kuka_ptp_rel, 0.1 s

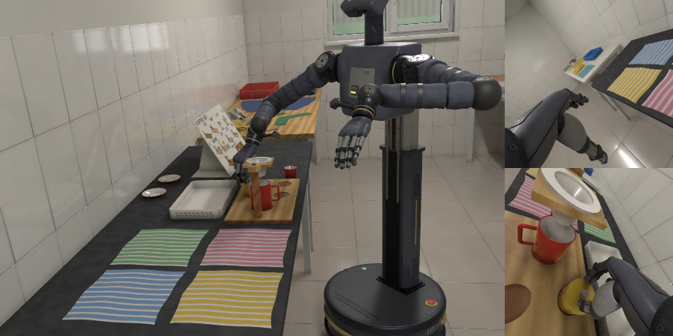R joints 35 52 -55 110 35 -59 40, 524 -221 88, 0 0 -100, 97 24 0, 35, tips 15 22 124, 23 71 125, 6 72 125, -10 40 66, -22 39 59. L joints 74 72 -76 121 35 -78 78, 551 358 283, 24 10 -97, -88 -39 -26, 96, tips 15 12 123, 21 -104 125, 4 -106 126, -13 -106 122, -28 -104 102. Torso joints 764. Base. Camera 1462 1301 706, -51 -80 -31, -83 56 -8

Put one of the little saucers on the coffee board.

R: PTP_REL {A1 0.69, A2 0.34, A3 0.39, A4 0.83, A5 0.88, A6 -1.05, A7 -0.09}
R: GRIP(34.8)
L: GRIP(95.5)
